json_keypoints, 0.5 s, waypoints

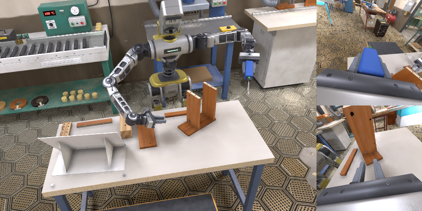R 459 -168 142, -11 93 -36, 99 12 -1, 24. L 502 339 404, 82 -40 -41, -44 -90 0, 42. Base. Camera 1637 -407 1194, -78 14 -62, 23 97 -7
{"right": {"points": [472.2, -279.2, 184.9, 436.7, -170.6, 142.0, 480.8, -165.5, 141.7]}, "left": {"points": [403.7, 386.3, 453.3, 488.8, 310.7, 404.3, 515.7, 366.4, 404.1]}, "base": [0.0, 0.0, 0.000]}

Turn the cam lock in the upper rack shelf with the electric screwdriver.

{"right": {"points": [463.6, -196.7, 329.0, 423.8, -103.9, 256.6, 484.9, -113.8, 238.9]}, "left": {"points": [403.0, 386.4, 454.0, 490.4, 315.3, 405.3, 513.0, 361.8, 405.2]}, "base": [0.0, 0.1, 0.000]}
